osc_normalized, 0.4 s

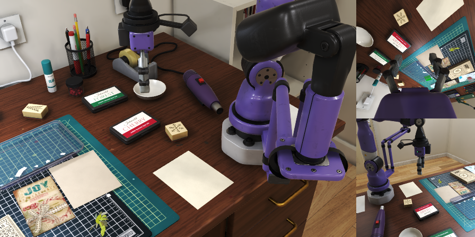R 238 38 192, 0 1 -100, -14 99 1, 65. Camera 109 714 600, 7 -80 -60, -100 -8 -1

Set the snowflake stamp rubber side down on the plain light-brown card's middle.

[-0.247, -0.260, -0.451, -0.007, 0.002, 0.270, -0.51]
